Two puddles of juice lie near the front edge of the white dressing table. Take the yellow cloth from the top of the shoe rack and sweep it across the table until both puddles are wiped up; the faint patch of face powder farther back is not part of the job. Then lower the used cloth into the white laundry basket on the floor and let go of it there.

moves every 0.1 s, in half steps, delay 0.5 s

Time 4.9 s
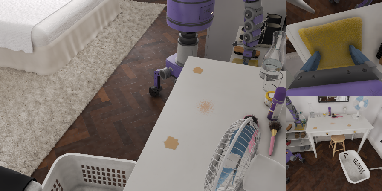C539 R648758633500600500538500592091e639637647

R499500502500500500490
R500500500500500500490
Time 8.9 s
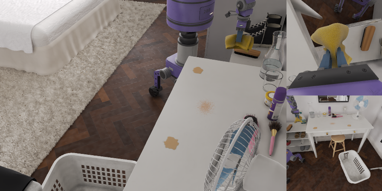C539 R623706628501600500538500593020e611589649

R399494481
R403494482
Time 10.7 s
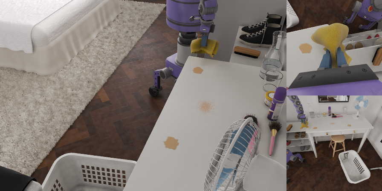C539 R576705618500600500538500593020e571589644

hold
R497516482
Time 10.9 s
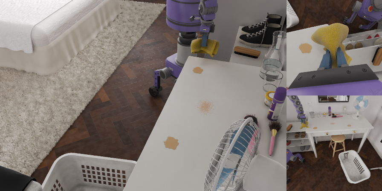C539 R576705618500600500538500593020e571589644

R495536460
R493546448
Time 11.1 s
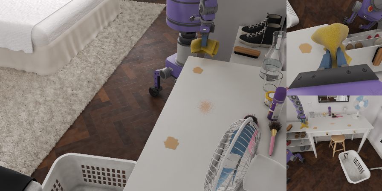C539 R576705618500600500538500593020e571589644

R492546450
R490538457
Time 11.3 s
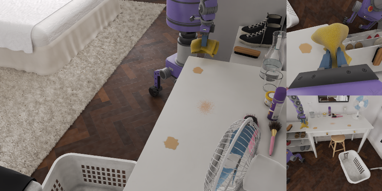C539 R576705618500600500538500593020e571589644

R488534466
R485522461
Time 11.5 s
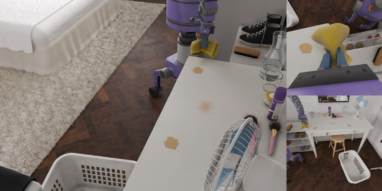C539 R576710614501600501538499593020e570593640

R480514454
R478504440
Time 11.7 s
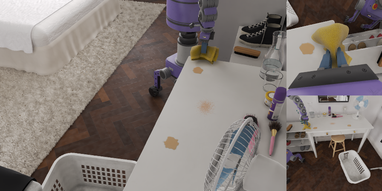C539 R575715608501600501538499593020e571600637

R476502438
R475500434
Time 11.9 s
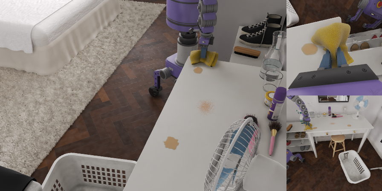C539 R574719604501600500538499593020e571605634

R474498432
R474500432
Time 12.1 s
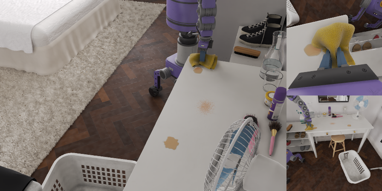C539 R571721599501600501538499593020e571608632

R474500432
R472500433
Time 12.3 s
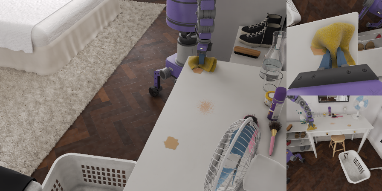C539 R569721592501600501538499593020e572612629

R474500437
R472502454
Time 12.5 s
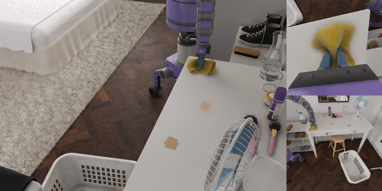C539 R566721584500600501538499593020e573617626

R466502475
R473500506
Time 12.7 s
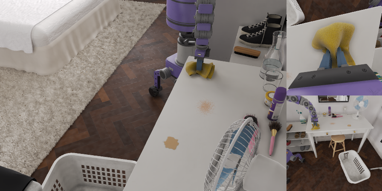C539 R563721577500600501538499593020e573622623

R484500532
R500498550
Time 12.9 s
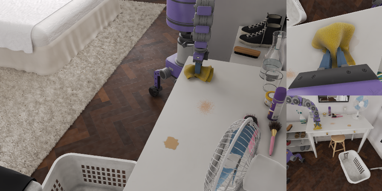C539 R559721569500600501538499593020e572631620

R513498559e489432513
R522496562e490436515
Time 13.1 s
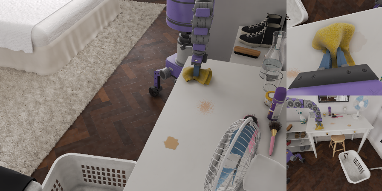C539 R556721566500600500538500593020e569636619

R522496569
R526498569
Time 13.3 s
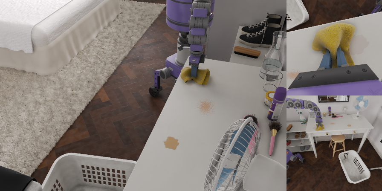C539 R554721569500600500538500593020e568632620

R528498569
R526496569
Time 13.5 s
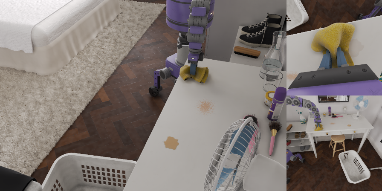C539 R555721575500600499538501592020e568624622

R526496569
R526482555502508499500
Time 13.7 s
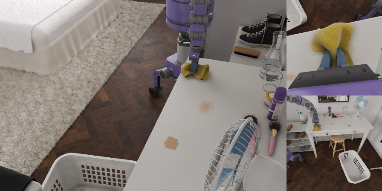C539 R558721582500600499538501593020e567617625

R527466542502520499500
R527450530500532500500
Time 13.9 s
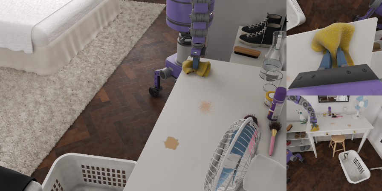C539 R561721589500600499538501593020e567612628

R527442521500538500500
R532448524502538499500
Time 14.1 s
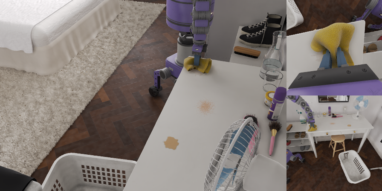C539 R564721597500600499538501593020e567609631

R536454525502538499500
R539468528500538500500
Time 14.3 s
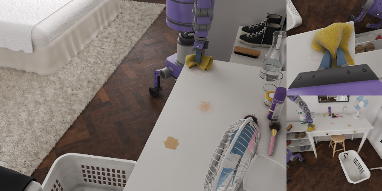C539 R567718602500600500544500590020e568604633

R542482532499534498500
R532490524501526498500
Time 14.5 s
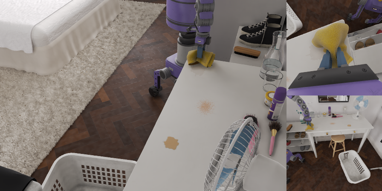C539 R570712604500600500555501583020e570598636

R513494511
hold
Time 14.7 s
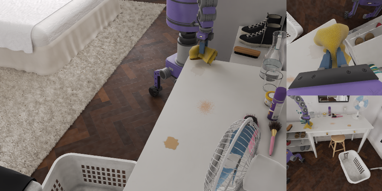C539 R574707607500600500566500575020e572593638

R501496502
R501496502498504501500
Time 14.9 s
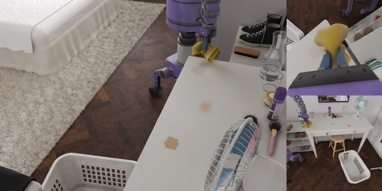C539 R579706610500600500575501566019e576591640

hold
hold
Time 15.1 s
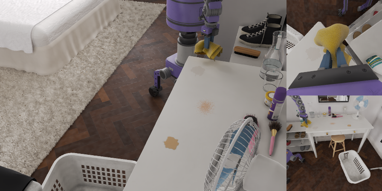C539 R581705611500600500578500562019e577590640

hold
hold
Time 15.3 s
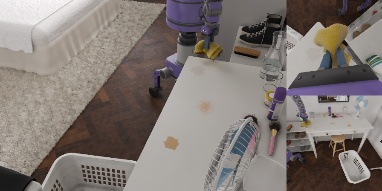C539 R581705611500600500578500562019e577590640

hold
hold
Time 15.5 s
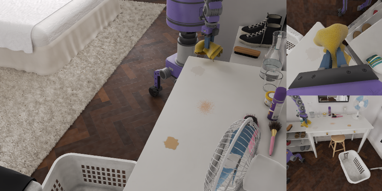C539 R581705611500600500579500562019e577590640

hold
hold
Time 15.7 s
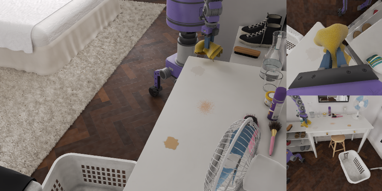C539 R581705611500600500579500562019e577590640

hold
hold
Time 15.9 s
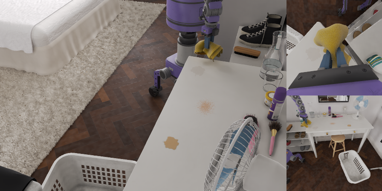C539 R581705611500600500579500562019e577590640

hold
hold
